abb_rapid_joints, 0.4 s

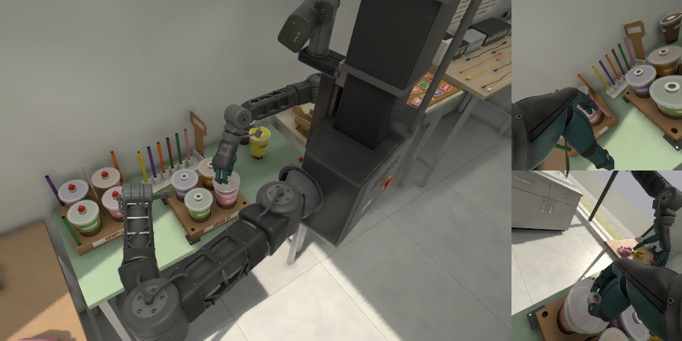R joints 66 26 -83 106 87 -60 -31, 381 67 189, 0 -1 -100, -26 97 -1, 18, tips 15 31 124, 23 63 125, 6 65 126, -10 43 56. L joints 87 93 -101 125 70 -42 19, 451 364 222, 0 0 -100, -94 34 0, 89, tips 14 5 124, 24 -98 126, 6 -99 125, -10 -40 66. Torso joints 449. Base. Camera -206 661 1151, 41 -53 -74, -75 -66 6
T_ROB_R: MoveAbsJ [66.4,26.5,-83.1,106.0,86.7,-60.0,-31.5], vmax, fine, tool0;
T_ROB_R: g_MoveTo 18.4;
T_ROB_R: Set_thumb [14.9,30.6,123.7];
T_ROB_R: Set_index [23.3,63.3,125.4];
T_ROB_R: Set_middle [5.6,64.7,125.6];
T_ROB_R: Set_ring [-9.8,42.6,55.7];
T_ROB_L: MoveAbsJ [86.8,92.9,-101.5,125.0,69.6,-42.3,19.4], vmax, fine, tool0;
T_ROB_L: g_MoveTo 88.8;
T_ROB_L: Set_thumb [14.5,5.2,124.3];
T_ROB_L: Set_index [23.9,-98.4,125.7];
T_ROB_L: Set_middle [6.1,-98.9,125.2];
T_ROB_L: Set_ring [-9.9,-40.0,65.9];
Set_torso [449.1];
Set_base [0.0,0.0,0.0];

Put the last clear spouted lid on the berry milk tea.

T_ROB_R: MoveAbsJ [67.6,23.0,-86.0,103.9,83.1,-62.6,-27.9], vmax, fine, tool0;
T_ROB_R: g_MoveTo 4.0;
T_ROB_R: Set_thumb [16.1,53.4,115.0];
T_ROB_R: Set_index [21.7,52.7,122.1];
T_ROB_R: Set_middle [5.3,50.9,120.1];
T_ROB_R: Set_ring [-9.8,42.7,55.6];
T_ROB_L: MoveAbsJ [86.8,92.9,-101.5,125.0,69.6,-42.3,19.5], vmax, fine, tool0;
T_ROB_L: Set_thumb [14.6,5.5,124.2];
T_ROB_L: Set_ring [-9.9,-40.5,65.4];
Set_base [0.0,-0.1,0.0];
